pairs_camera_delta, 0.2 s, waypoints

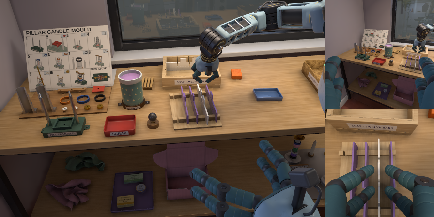R 165 -128 1092, 1 43 90, 100 -7 2, 14, tips 19 -15 131, 19 15 131, -19 15 131, -19 -15 131. L 112 96 431, -45 -42 79, 89 -27 36, 112, tips 19 66 131, 19 -66 131, -19 -66 131, -19 66 131. Base. Camera 677, -5 -82 -57

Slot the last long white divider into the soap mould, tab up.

R: position x=+0 y=+26 z=+19 rotation rx=+0.0 ry=+0.0 rz=-0.1 grip=+1 index index_x=+0 index_y=+0 index_z=+0 middle middle_x=+0 middle_y=+0 middle_z=+0 ring ring_x=+0 ring_y=+0 ring_z=+0 | L: position x=+0 y=+0 z=+0 rotation rx=+0.0 ry=+0.1 rz=-0.1 | base forward=+0 left=+0 turn_left=+0.0
